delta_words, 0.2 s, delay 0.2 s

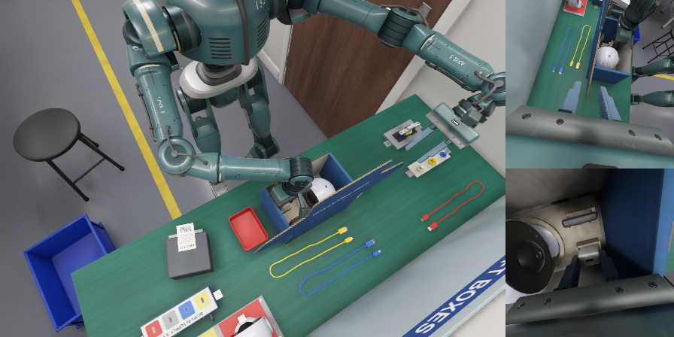R 114 828 287, -7 100 -5, -87 -9 -49, 35. L 432 612 348, -55 77 -33, -49 1 87, 32. Base. Camera 897, 2 90 44, 100 -2 0

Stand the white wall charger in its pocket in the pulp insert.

R down 1 tipaway 0 open 13 L right 0 B500500500
